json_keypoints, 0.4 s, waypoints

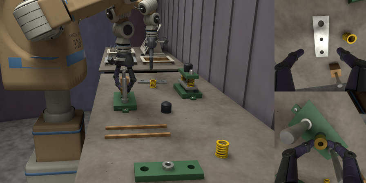R 274 1 65, 0 0 -100, -69 72 -1, 24, tips 0 -20 145, 0 21 146. L 440 315 96, 0 0 -100, -19 -98 0, 79, tips 0 48 146, 0 -48 147. Base. Camera 214 -995 360, 11 95 -30, 99 -11 0
{"right": {"points": [274.0, 1.1, 185.4, 289.7, -15.5, 65.5, 259.1, 16.6, 65.3], "thumb": [0.0, -19.9, 145.4], "index": [0.0, 21.0, 146.0]}, "left": {"points": [439.3, 315.5, 216.3, 430.1, 266.4, 96.4, 449.1, 363.8, 96.2], "thumb": [0.0, 48.1, 145.6], "index": [0.0, -47.7, 146.7]}, "base": [0.0, 0.0, 0.000]}

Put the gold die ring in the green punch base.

{"right": {"points": [275.8, 2.2, 177.6, 286.3, -9.0, 57.7, 266.1, 12.2, 57.5], "thumb": [0.0, -0.9, 137.8], "index": [0.0, -6.1, 134.3]}, "left": {"points": [439.3, 315.5, 216.2, 430.0, 266.3, 96.3, 449.1, 364.2, 96.2], "index": [0.0, -48.3, 146.4]}, "base": [0.2, 0.1, 0.000]}
